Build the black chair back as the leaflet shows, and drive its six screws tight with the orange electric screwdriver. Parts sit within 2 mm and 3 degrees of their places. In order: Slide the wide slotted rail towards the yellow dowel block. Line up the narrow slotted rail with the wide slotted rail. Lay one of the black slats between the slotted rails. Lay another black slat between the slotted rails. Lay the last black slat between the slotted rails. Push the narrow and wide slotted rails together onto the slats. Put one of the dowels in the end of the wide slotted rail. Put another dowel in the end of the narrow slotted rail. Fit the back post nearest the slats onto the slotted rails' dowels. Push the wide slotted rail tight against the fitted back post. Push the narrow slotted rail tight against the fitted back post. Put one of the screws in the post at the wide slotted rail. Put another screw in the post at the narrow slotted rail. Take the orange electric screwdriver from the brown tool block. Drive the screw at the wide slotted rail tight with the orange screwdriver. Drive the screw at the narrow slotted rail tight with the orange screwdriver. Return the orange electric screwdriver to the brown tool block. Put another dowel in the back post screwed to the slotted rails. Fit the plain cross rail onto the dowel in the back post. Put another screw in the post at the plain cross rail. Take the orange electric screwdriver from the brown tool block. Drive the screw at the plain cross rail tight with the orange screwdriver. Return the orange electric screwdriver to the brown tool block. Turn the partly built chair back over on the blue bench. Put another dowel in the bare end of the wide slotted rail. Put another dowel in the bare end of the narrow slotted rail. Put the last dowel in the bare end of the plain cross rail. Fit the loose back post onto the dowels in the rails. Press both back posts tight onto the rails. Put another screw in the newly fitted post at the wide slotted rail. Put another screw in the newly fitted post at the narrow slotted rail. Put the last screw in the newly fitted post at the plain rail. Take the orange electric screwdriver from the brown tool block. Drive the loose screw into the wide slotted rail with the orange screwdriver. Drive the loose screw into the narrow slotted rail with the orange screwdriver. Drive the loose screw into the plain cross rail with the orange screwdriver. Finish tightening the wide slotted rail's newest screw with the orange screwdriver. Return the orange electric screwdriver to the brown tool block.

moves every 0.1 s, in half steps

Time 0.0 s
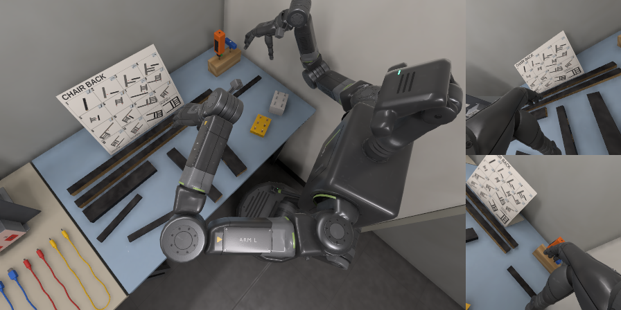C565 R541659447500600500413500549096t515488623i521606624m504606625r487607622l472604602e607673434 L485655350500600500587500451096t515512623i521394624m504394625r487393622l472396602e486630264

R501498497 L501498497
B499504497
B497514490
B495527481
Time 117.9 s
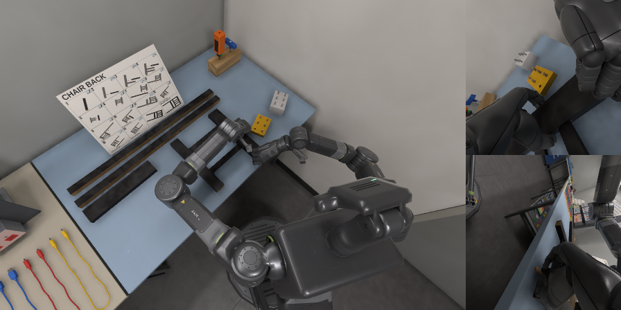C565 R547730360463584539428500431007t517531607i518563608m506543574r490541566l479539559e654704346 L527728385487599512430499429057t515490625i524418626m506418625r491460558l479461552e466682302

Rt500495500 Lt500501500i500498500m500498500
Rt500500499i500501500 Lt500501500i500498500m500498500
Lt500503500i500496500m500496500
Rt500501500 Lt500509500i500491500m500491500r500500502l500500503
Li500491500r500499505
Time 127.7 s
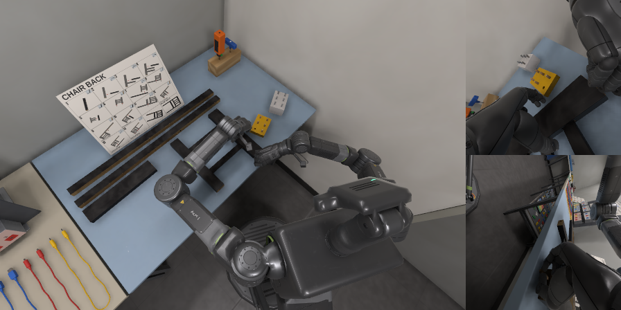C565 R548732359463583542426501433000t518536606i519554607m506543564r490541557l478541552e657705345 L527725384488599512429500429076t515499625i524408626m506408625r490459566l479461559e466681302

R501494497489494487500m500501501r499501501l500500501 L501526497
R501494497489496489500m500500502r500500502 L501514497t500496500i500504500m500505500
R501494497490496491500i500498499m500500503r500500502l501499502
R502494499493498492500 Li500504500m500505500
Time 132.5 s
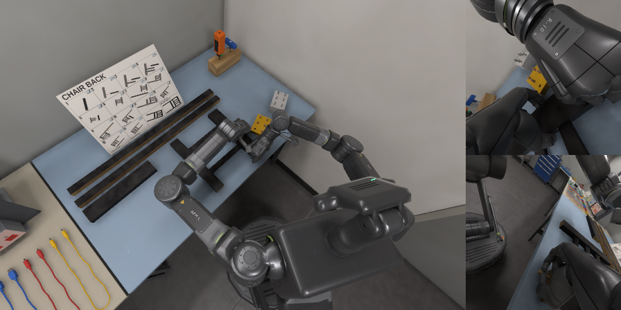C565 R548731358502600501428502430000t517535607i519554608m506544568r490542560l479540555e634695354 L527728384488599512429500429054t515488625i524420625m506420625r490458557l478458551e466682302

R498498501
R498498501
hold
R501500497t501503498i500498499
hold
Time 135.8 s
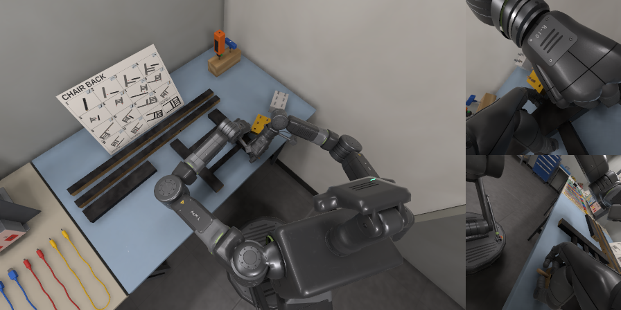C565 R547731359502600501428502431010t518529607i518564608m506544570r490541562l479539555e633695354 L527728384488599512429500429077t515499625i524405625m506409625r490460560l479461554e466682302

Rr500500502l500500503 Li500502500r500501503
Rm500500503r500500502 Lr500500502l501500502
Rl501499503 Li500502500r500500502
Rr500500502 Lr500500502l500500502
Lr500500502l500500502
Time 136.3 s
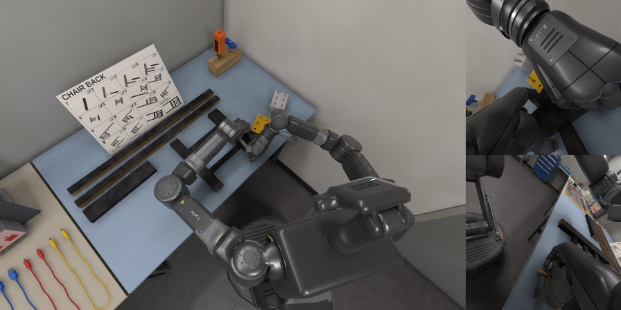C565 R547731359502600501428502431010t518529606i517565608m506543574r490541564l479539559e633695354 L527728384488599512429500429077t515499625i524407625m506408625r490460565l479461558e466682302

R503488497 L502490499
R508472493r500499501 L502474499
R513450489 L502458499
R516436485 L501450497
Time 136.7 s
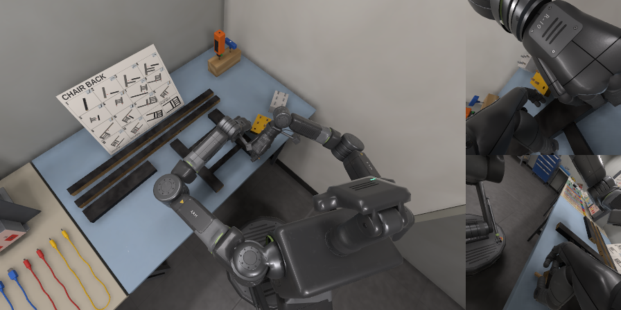C565 R549724358502600501428502431010t518529606i517565608m506543574r490540566l479538559e634693355 L527722384488599512429500429077t515499625i524408625m506408625r490460566l479461559e465681302

R516434485 L501452497
R513448489 L501464497
R509466490 L502476499
hold
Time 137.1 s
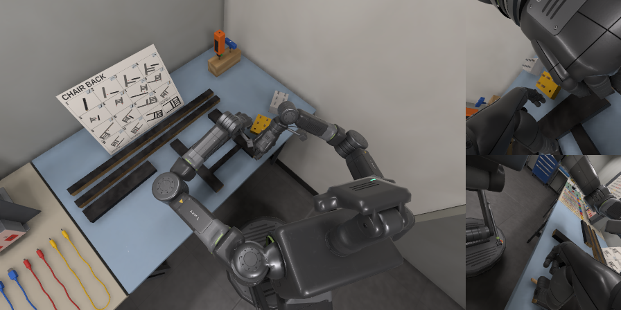C565 R551715356501600502428502431010t518529606i517565608m506543574r490540566l479538559e636689356 L527716384488599512429500429077t515499625i524408625m506408625r490460566l479461559e465677303

hold
hold
Rt500500501i500501502
Rt500493509i498509511
Rt501479517i497524517
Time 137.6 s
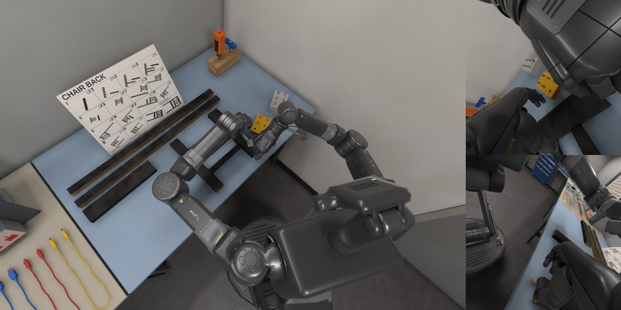C565 R551715356502600501428502431016t518526612i516570616m506543574r490540566l479538560e636689356 L527716384488599512429500429077t515499625i524408625m506408625r490460566l479461559e465677303

R502498499t500468516i498533513
Rt498467508i500527505
Rt498479501i501517499
Rt498489498
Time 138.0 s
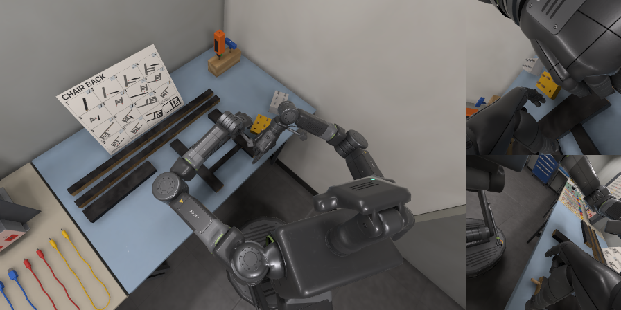C565 R551715356502600501428502431068t516490624i515604624m506543574r490540566l479538560e636689356 L527716384488599512429500429077t515499625i524408625m506408625r490460566l479461559e465677303

Ri500503499
hold
R502496506497504499500t499509501i500495501 L494498490t500496500i500505500m500505500
R502496521495512498500t500515501i500491501 L479498474
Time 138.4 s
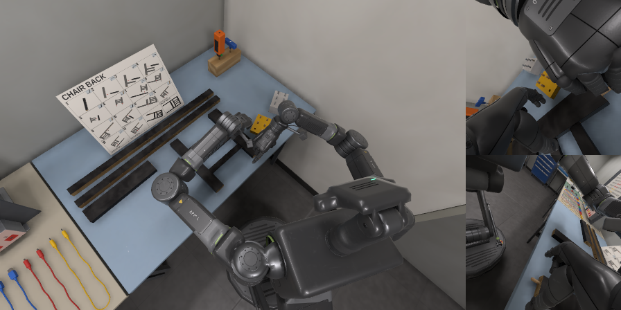C565 R551714357502600500426502432064t515493624i515600626m506543574r490540566l479538560e636689356 L526716383488599512429500429073t515498625i524410625m506410625r490460566l479461559e465677302

R502494538490522497500t500516501i500488500 L459498456i500505500m500505500
R503492551488530496500t500513500i500493499 L444498440t500496500i500504500m500504500
R506490558485534495500t500513500 L437500433
R507490560484534493500t500514500i500495499 L433500430t500497500e452490418
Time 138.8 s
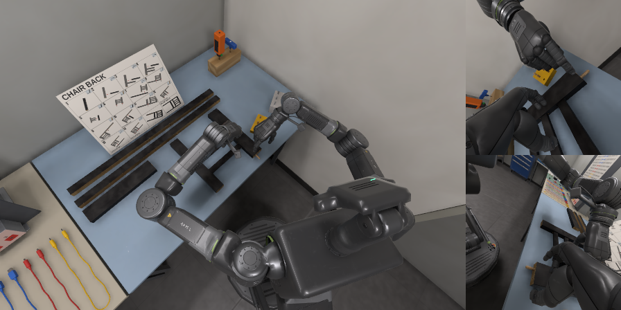C565 R552713368504599489413498450041t515510624i515590625m506543574r490540566l479538560e636688357 L513716371488598512429500429064t515493625i524415625m506415625r490460566l479461559e456677290

R507492560484534493500t500513500i500489500 L435500429t500497500i500502500m500502500e458486416
R505492561487534494500t500510500i500488500 L433498430t501487500i499507500m500507499r500500498l500499498
R507492562487536494500t500508500i500488500 L433500428500498500500t500499500i500501500m500501500r499500500l501500500
R507492560485536495500t500508500i500488500 L435500429i500498500m500498500r500500501l500500501
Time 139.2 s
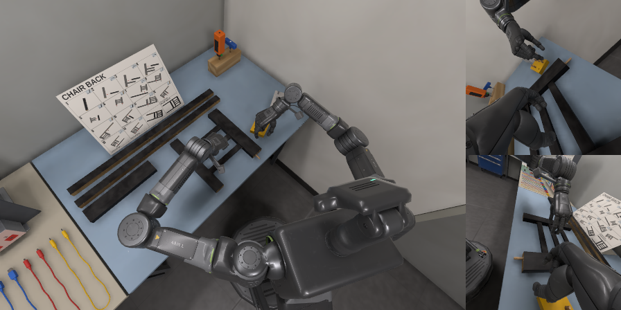C565 R553712380504597477404498474021t515523624i515576625m506543574r490540566l479538560e634685357 L499717356488598513430501429054t515487625i523419625m506418625r490460565l479461559e447675271

R507492560485534495500i500488500 L436498431r500500501
R506492558487534494500t500501499i500496499m500500499l500501500e485476506 L437498434498500501500
R507494549490528496500t500499500i500498500m500501500 L447498443
R507494534492520497500t500499500i500498500m500501500 L464500458
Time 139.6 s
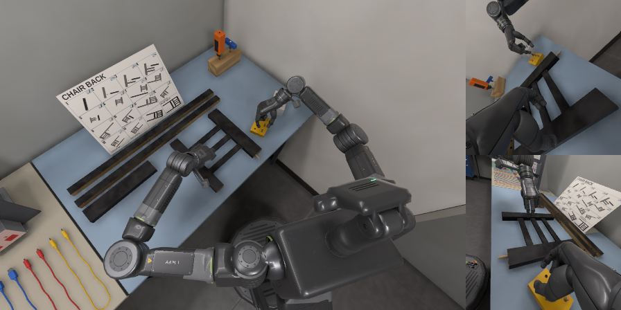C565 R553711391501594467400500496015t515526624i515568625m506544574r490540566l478539559e631681358 L486717344488598512430500429061t515491625i524415625m506415625r490460566l478461560e444671252

R505496517496512500500t500505499i500493499m500500499r500500499l500500499 L481498475
Rt500501500i500499500m500499500r501500500l501500500 L494498490
R503498501t500502500i500499500
Rt500504499i500496499m500500499r500500499l500500499
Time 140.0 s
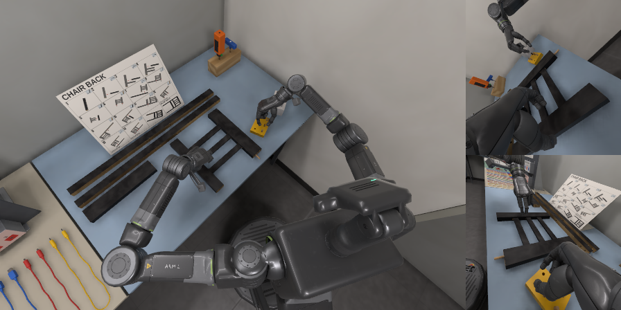C565 R554710393500594466400500500011t515528624i516565625m506543574r491540566l479539559e631680358 L484717342488598512430500429061t515491625i524415625m506415625r490460566l478461560e444670248

Rt500499500i499500500m500500501r499500500l500500501
Rt500503499i500496499m500500499r499500499l500500499
Rt500498501i500503501m500500501r500500501l500500501
R503496497t500502500i500498500 L504496500
Rt501506499i501495499m500500497r500501498l500500498
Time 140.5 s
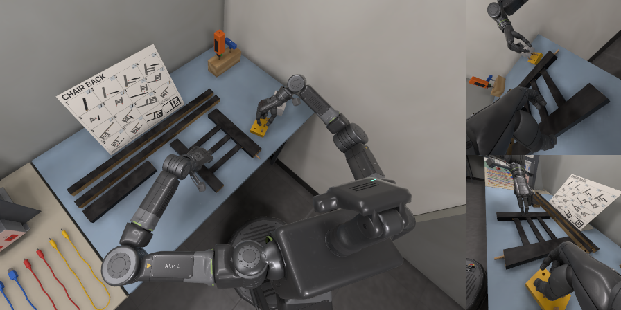C565 R554710393500594466400500499008t515530624i515563625m506543574r490540566l478539560e631680358 L485717342488599512430500429061t515491625i524415625m506415625r490460566l478461560e444670248

Rt500499500i500502500m500500501r500500501l501500500
Rr500500501
Ri499505501
R502502499l500500501
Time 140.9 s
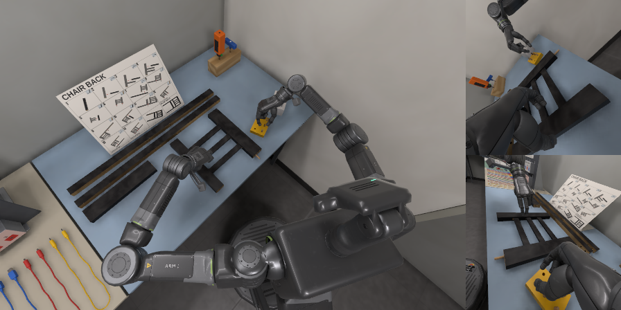C565 R554710393500594466400500499010t515529624i515565625m507543575r490540566l479539559e631680358 L485717342488599512430500429061t515491625i524415625m506415625r490460566l478461560e444670249

R502518499t500499501
R503538497
R503546497
R503542497
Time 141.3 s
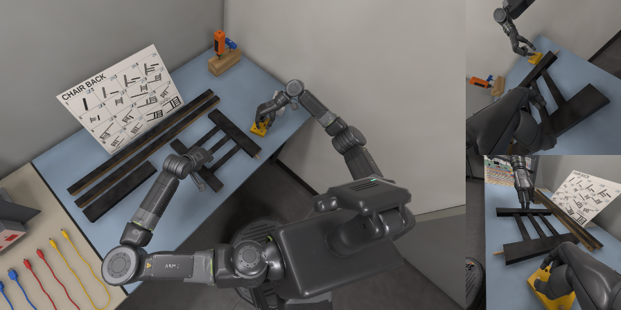C565 R554718393500594466400500499011t515528625i515565625m507543575r490540566l479539560e631684358 L485717342488599512430500429061t515491625i524415625m506415625r490460566l478461560e444670249

R501534497
R502524499
R502512499
hold
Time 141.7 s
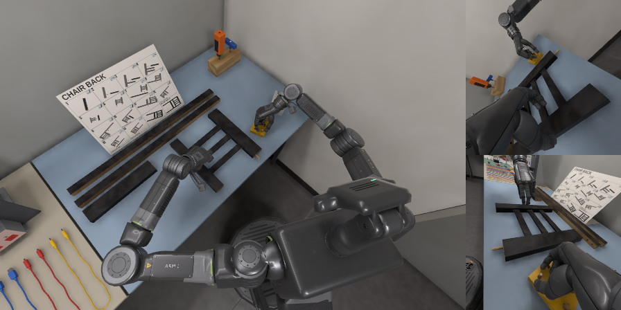C565 R554723393500594466400500499011t515528625i515565625m507543575r490540566l479539560e631687357 L485717342488599512430500429061t515491625i524415625m506415625r490460566l478461560e444670249

hold
hold
R504498499
R504500500
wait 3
Rt499506500i500496500
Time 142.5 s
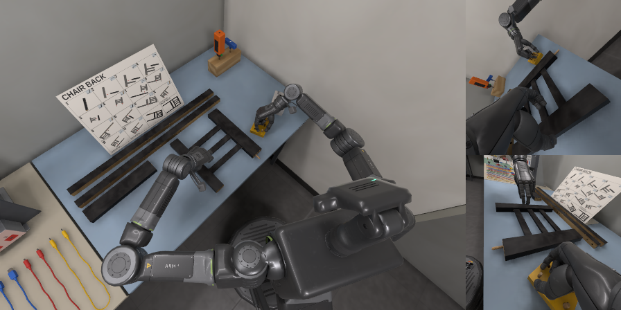C565 R554723393500594466400500499011t515528625i515565625m507543575r490540566l479539560e631687357 L485717342488598512430500429061t515491625i524415625m506415625r490460566l478461560e444670249

hold
Ri500495500
Rt500506499i501495500
Rt500506500i501495500
